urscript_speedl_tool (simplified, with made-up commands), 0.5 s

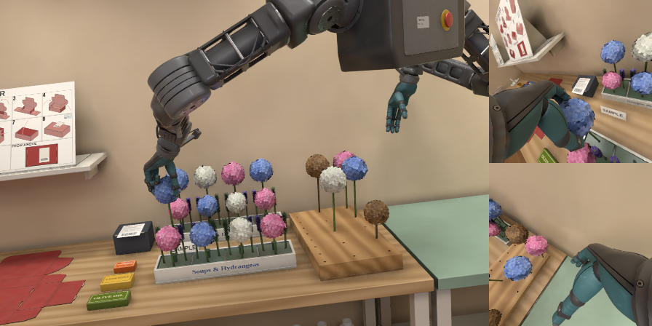R 487 277 1638, -19 84 -52, -20 48 85, 96, tips 15 -12 123, 21 106 124, 4 106 125, -13 107 122. L -276 365 1392, 3 100 6, 81 1 -59, 62, tips 15 -5 124, 24 -84 125, 6 -82 125, -10 -40 65. Base. Camera 617, -2 21 98, 99 11 0

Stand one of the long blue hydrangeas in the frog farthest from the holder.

right: speedl(in_tool([0.000, 0.000, 0.000, 0.00, 0.00, 0.00]), a=5)
right: rq_move(0)
right: set_thumb([0.000, 0.000, 0.000])
right: set_index([0.000, 0.000, 0.000])
right: set_middle([0.000, 0.000, 0.000])
right: set_ring([0.000, 0.000, 0.000])
left: speedl(in_tool([-0.003, -0.002, 0.019, 0.00, 0.00, 0.00]), a=5)
left: rq_move(130)
left: set_thumb([0.000, 0.000, 0.000])
left: set_index([0.000, 0.000, 0.000])
left: set_middle([0.000, 0.000, 0.000])
left: set_ring([0.000, 0.000, 0.000])
set_base([0.000, 0.000, 0.000])
